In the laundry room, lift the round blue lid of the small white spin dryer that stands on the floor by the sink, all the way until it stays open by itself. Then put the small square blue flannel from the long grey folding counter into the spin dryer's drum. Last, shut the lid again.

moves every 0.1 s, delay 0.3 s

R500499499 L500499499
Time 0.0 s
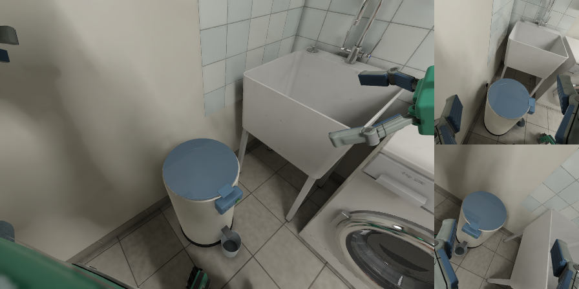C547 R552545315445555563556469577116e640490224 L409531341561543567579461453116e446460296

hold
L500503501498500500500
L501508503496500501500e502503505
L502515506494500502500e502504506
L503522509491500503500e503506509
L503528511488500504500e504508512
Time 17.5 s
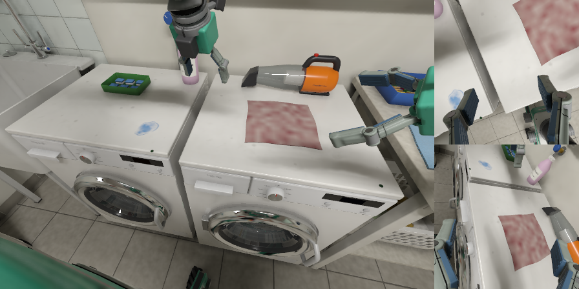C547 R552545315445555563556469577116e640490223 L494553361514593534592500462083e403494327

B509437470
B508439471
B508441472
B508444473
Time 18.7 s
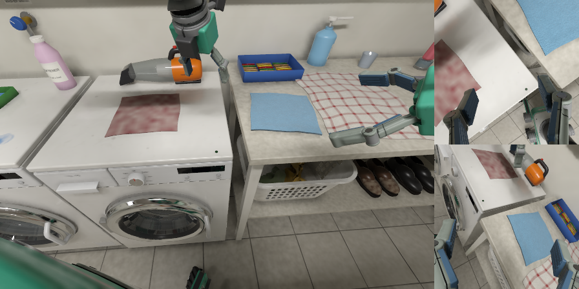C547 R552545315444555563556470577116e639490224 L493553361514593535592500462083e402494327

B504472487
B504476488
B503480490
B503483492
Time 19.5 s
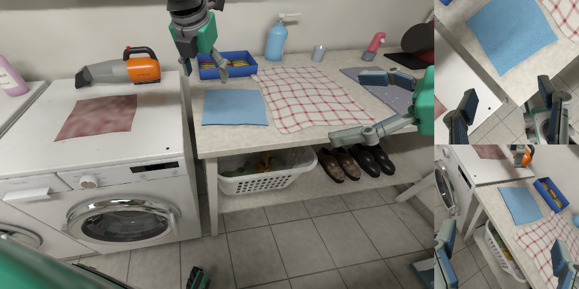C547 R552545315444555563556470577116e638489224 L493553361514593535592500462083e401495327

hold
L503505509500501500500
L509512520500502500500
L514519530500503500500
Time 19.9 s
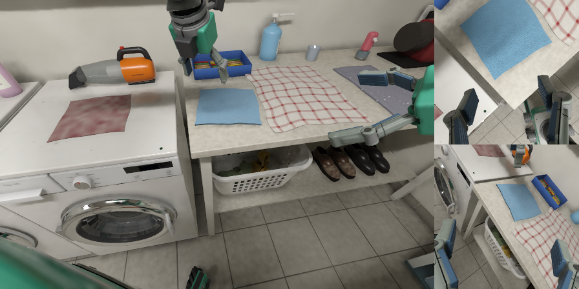C547 R552545315444555563556470577116e638489224 L493553361514593535592500462083e401495327

L517522535500504500500e522518516
L518524538501504499500e525522517
L518524540501504499500e526522515
L518523538501504499500e528521514
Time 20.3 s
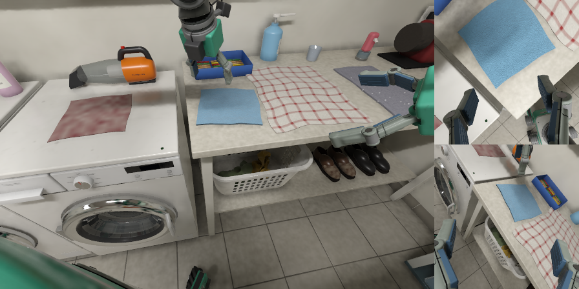C547 R552545315445555563556469577116e639490224 L497558369515593534591500459082e408497330

L517521535501503499500e527521512
L513516527501502500500e522518509
L508511518501502500500
L503504509
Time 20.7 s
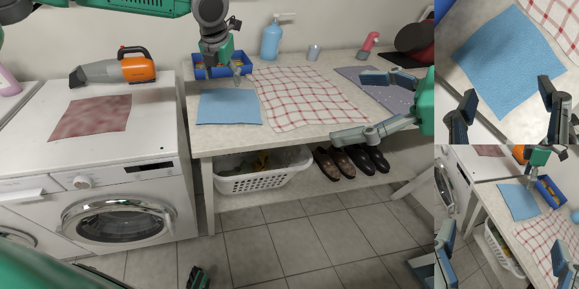C547 R552545315445555563557469577116e639490223 L506569386517593532589500454083e418506337

hold
hold
hold
hold
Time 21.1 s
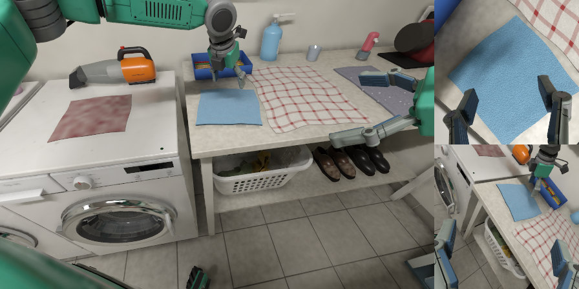C547 R552545315445555563556469577116e639490223 L510576395518593532587500451083e425512339

hold
L500498499
hold
L500498498
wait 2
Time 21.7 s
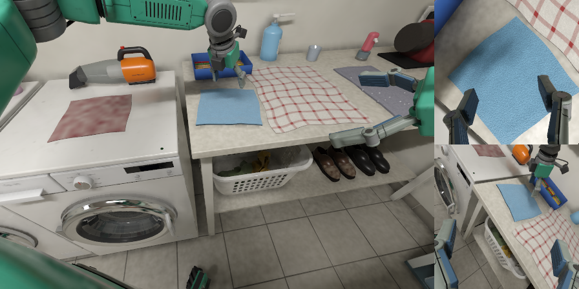C547 R552545315445555563556469577116e639490223 L510575395518593533587500452083e425511339

hold
L499508500
L500518501
L500527502
L500531502
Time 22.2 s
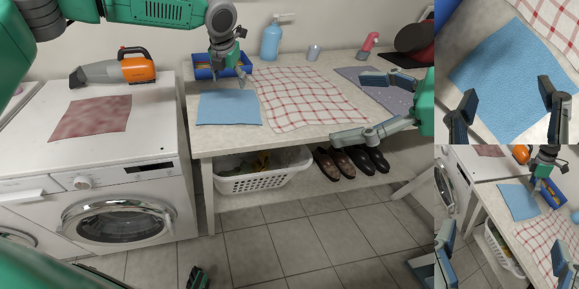C547 R552545315445555563556469577116e639490223 L510575395518593533587500452082e425511339

L499531501e505520505
L499526500
L499519500
L499513499
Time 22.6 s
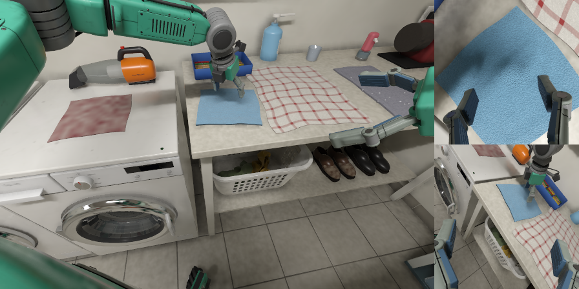C547 R552545315445555563556469577116e639490223 L510587396518593533587500451083e427516341

L500506499
hold
hold
hold
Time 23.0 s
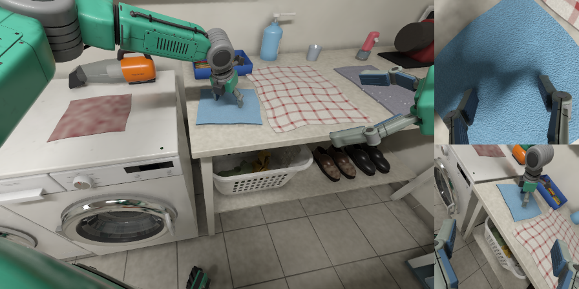C547 R552545315445555563556469577116e639490223 L510596396518593533588500452083e428521342

L499500499500500500490
L499500499500500500490
L499500499500500500490
hold
L499501499500500500490
L499501499500500500490
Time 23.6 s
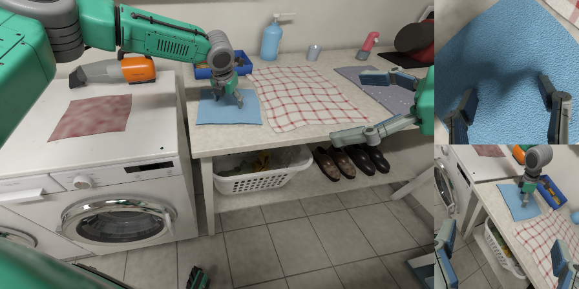C547 R552545315445555563556469577116e639490223 L511596396518593533587500452083e428521342

L499502499499500500490
L498502499499500500490
L498502499500500500490
L499502499500500500490
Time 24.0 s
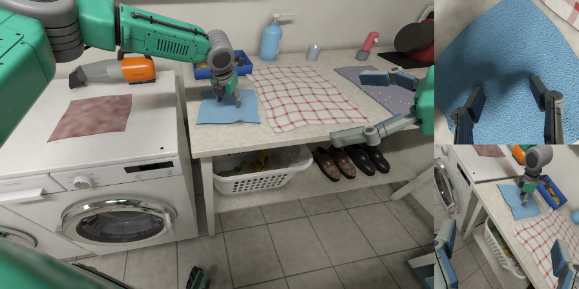C547 R552545315445555563556469577116e639490224 L511596397518592533587500451063e428520342

L499503499500500500490
L499503499500500500490
L498503499499500500490
L498503499499500500490
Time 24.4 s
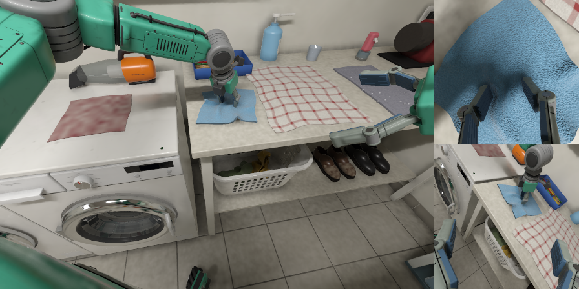C547 R552545315445555563556469577116e639490224 L511596397519593533587500451044e428520342

L498503499500500501490
L499503499500500501490
L499503499499500500491
L498502499499500500492
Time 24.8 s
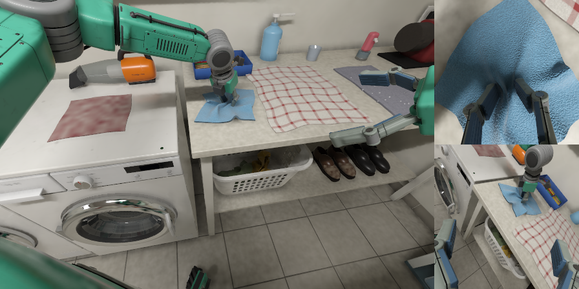C547 R552545315445555563556469577116e639490224 L511596397519593533587500451025e428521342

L498502499500500500494
L498502499500500500495
hold
hold
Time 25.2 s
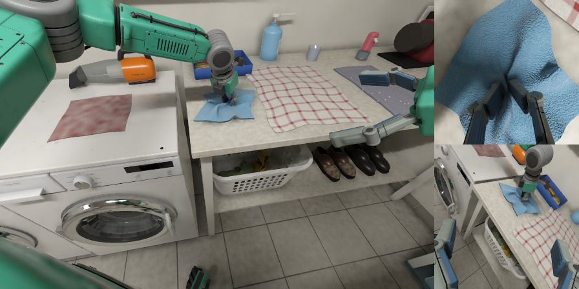C547 R552545315444555563556469577116e639490224 L511596397519593533587500451009e428521342

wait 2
L498489499
L498475499e499493499
L499461499e498487497
L498453498e498482495
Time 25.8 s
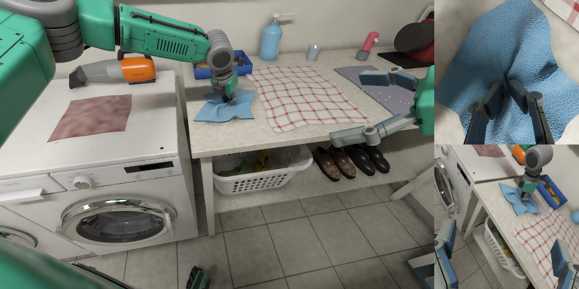C547 R552545315444555563556469577116e639490224 L511596396519593533588499452008e428520342

L496449496e497479494
L494449494500500500500e494479493
L488452488500499500500e490480493
L482456482500498500500e482480491
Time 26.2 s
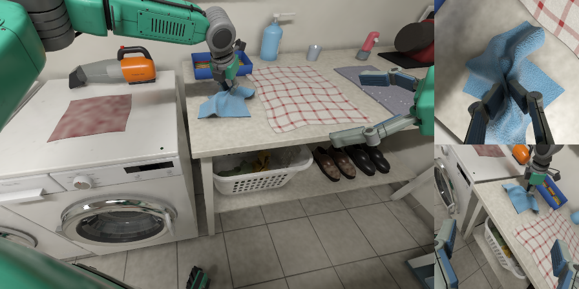C547 R552545315444555563556470577116e639490223 L510581396519593533588500452008e426514340

L475462476500497500500e475481489
L471469472500497501500e471484487
L467477468499497501500e467488486
L464483465499496500500e463492485
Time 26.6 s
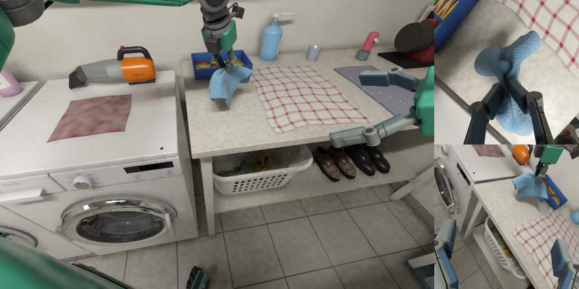C547 R552545315444555563556470577116e639490223 L506561391518592534588500453008e419504336

L463488465499496500500e463495485
L465492467499496501500e467498485
L473495474499497501500
L482497482499498500500
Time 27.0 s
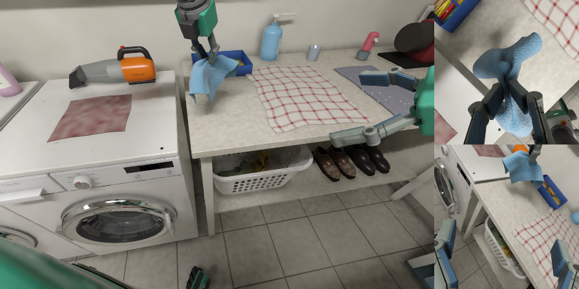C547 R552545315444555563556469577116e639490223 L492550378516592535591500458008e403498329

L491498490
hold
hold
hold
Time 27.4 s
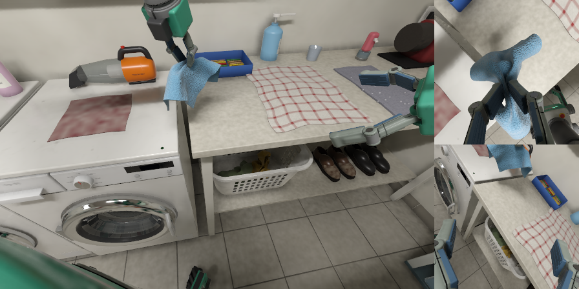C547 R552545315445555563556469577116e640490224 L480548367515592535592499461008e391497323

hold
L500498499500499500500
L501498499
hold
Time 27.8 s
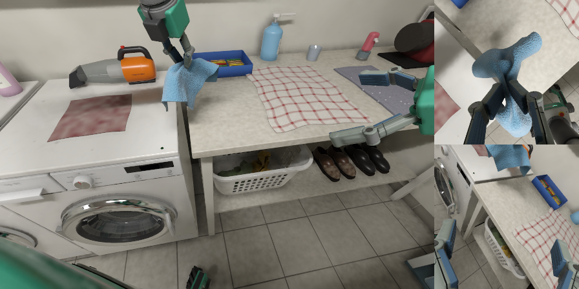C547 R552545315445555563556469577116e639490223 L480548366515593534592499462008e390497323

hold
hold
hold
hold
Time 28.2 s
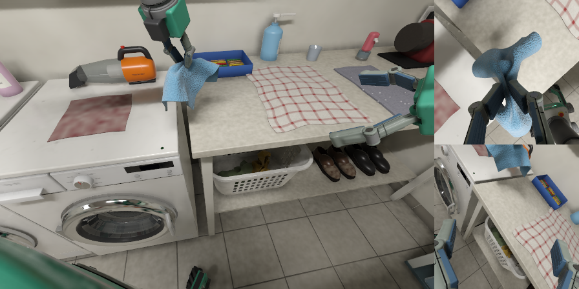C547 R552545315445555563556469577116e639490223 L480548366515593534593499462008e391497323

hold
hold
B500501500
B498504502
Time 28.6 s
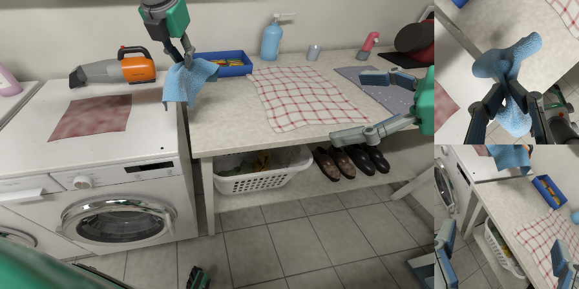C547 R552545315445555563556469577116e639490224 L480548366515593534593499462008e391497323

B497508504
B496513505
B494517506
B493520508
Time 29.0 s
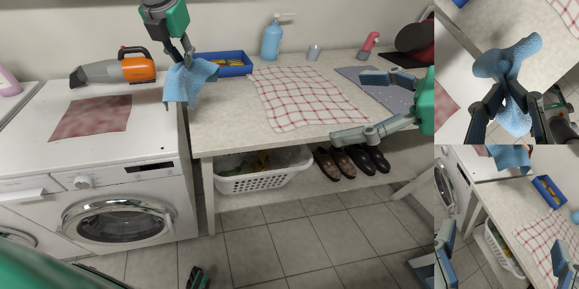C547 R552545315444555563557470577116e639490223 L480548366514593534593500462008e390497323

B492524510
B491527511
B489530512
B488534514
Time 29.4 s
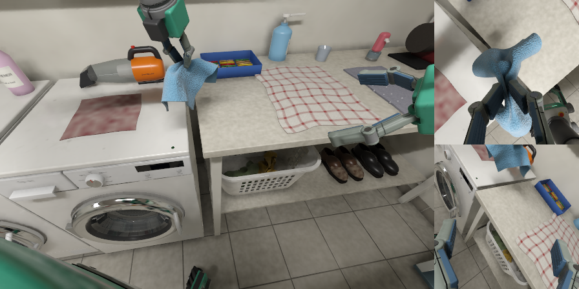C547 R552545315444555563556470577116e638489224 L479548366514593534593500462008e389497323

B486538516
B485540517
L497499499 B484543518
B484547519
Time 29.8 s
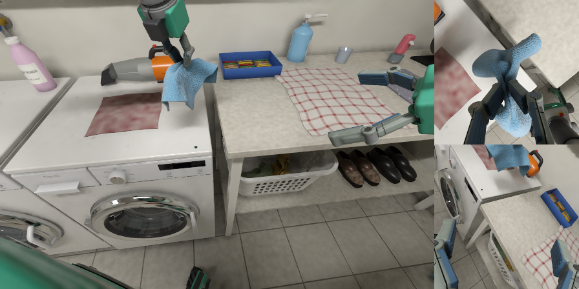C547 R552545315444555563556470577116e638489224 L479548366514593534593500462008e389497323

B483550520
B481552521
B480555523
B479557524
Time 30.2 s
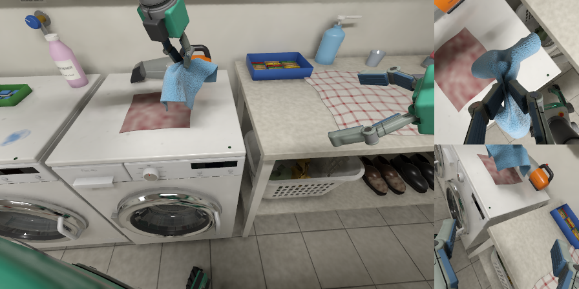C547 R552545315444555563556470577116e638489224 L479547366515593534593500462008e389497323

B478559524
B478561525
B477562526
B476565526
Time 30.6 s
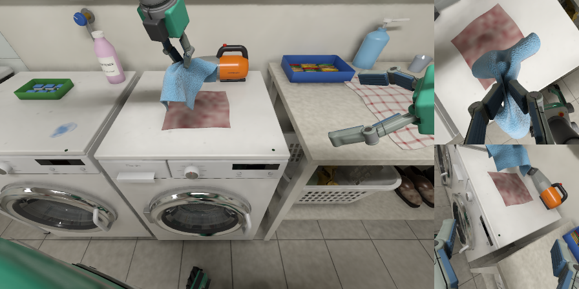C547 R552545315444555563556470577116e638489224 L479548366515593534593499462008e389497323

B476566527
B476567528
B475568528
B474569528
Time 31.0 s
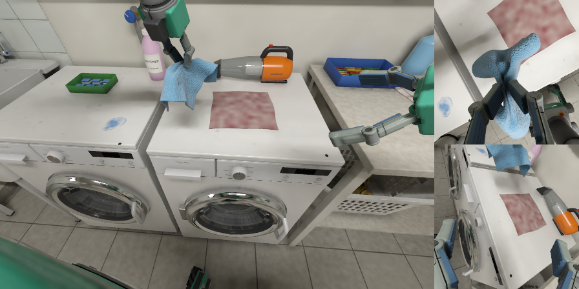C547 R552545315444555563556470577116e639489224 L480548366515593534593500462008e389497323

B474569529
B474570529
B474570529
B474570529
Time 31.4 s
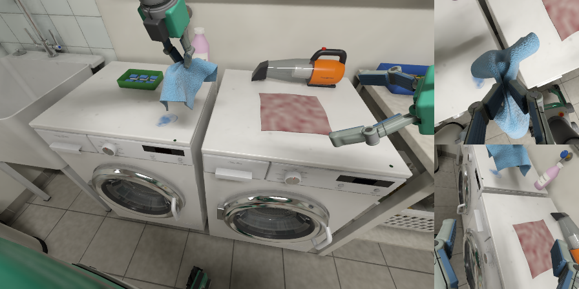C547 R552545315444555563556470577116e639489223 L480548366515593534593499462008e390497323

B474570529
B475569528
B475569528
B475568528
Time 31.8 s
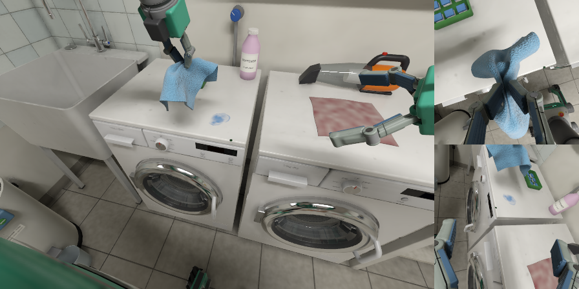C547 R552545315445555563556470577116e639490223 L480548366515593534592499462008e390497323

B475567528
B476566527
B476565527
B477562526
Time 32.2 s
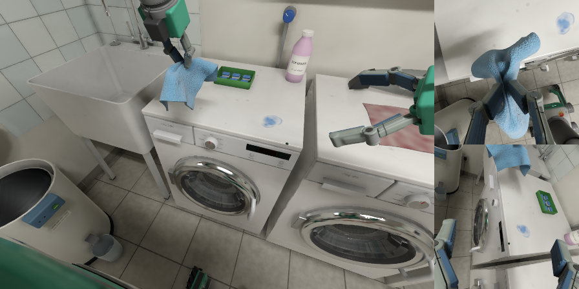C547 R552545315445555563556470577116e639489223 L480548366515593534593499462008e390497323

B478560525
B478559524
B479557524
B480554522
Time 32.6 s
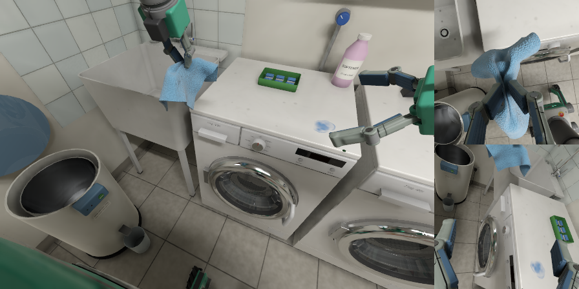C547 R552545315445555563556469577116e640489223 L480548366515593534592499462008e391497323

B481552521
B482549520
B484546519
B485544518
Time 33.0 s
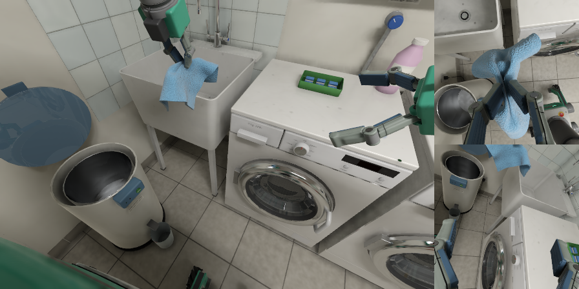C547 R553545315445555563556469577116e640489223 L480548366515593534592499462008e391497323

B485541517
B486537516
B488534514
B490531512
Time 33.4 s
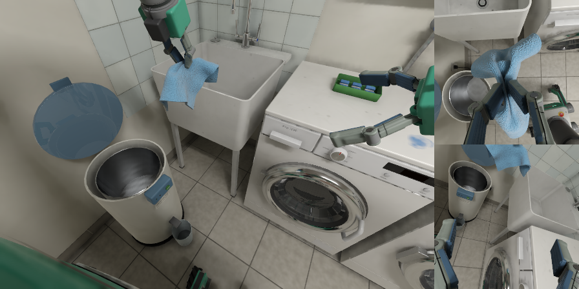C547 R553545315445555563556469577116e640490223 L480548366515593534592499462008e391497323

B491527511
B492523510
B493520508
B494516507
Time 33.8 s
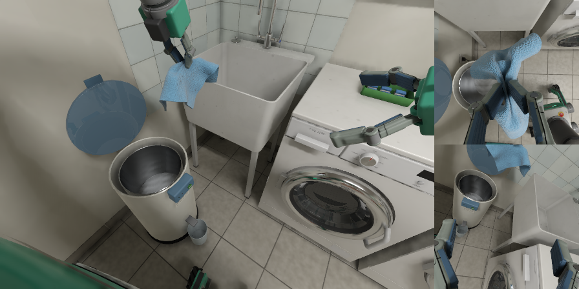C547 R553545315445555563556469577116e640490223 L480548366515593534592499462008e391497323

B495512505
B497508503
B499505502
hold
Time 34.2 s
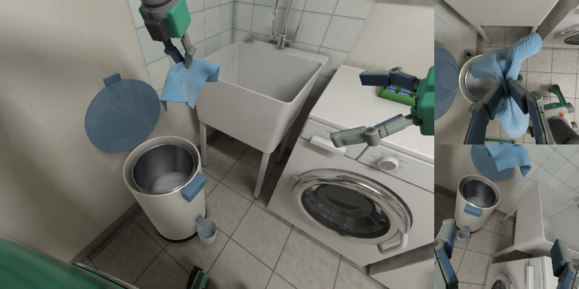C547 R553545315445555563556469577116e641490223 L480548366515593534592499462008e392497323

hold
hold
hold
hold
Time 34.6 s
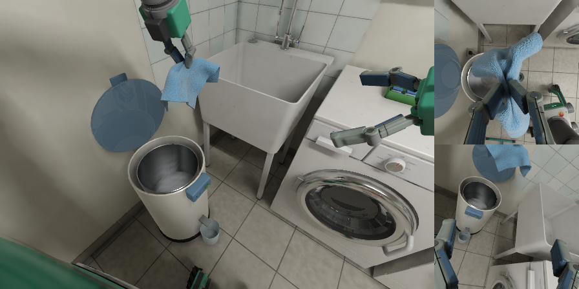C547 R553545315445555563556469577116e640490223 L480548366515593534592499462008e392497323

hold
hold
hold
hold
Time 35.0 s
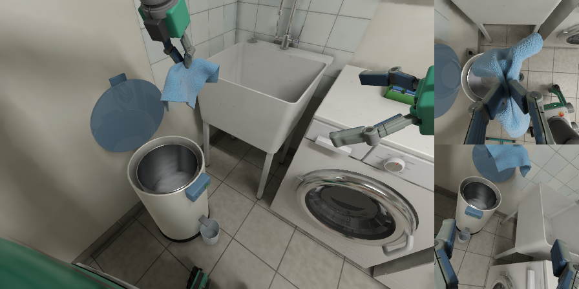C547 R552545315445555563556469577116e640490223 L480548366515593534593499462008e391497323

L495510501500498500500
L488523505500497500500
L482535508499496500500
L478542510499495500500e488522504
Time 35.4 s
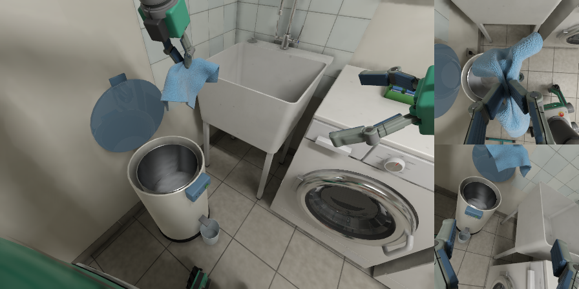C547 R552545315445555563556469577116e639489224 L480548366515593534593499462008e390497323

L477546510499494500500e488524505
L476546510499494500500e490523504
L476546511499494501500e490522503
L477546510499494501500
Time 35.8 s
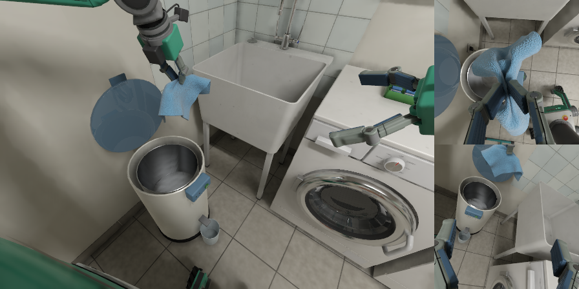C547 R552545315445555563556469577116e639490224 L473562370513593534594499467008e386504324

L477545510499494500500
L477545511500494500500
L477545510500495500500e497522504
L478545509499495500500e497524504
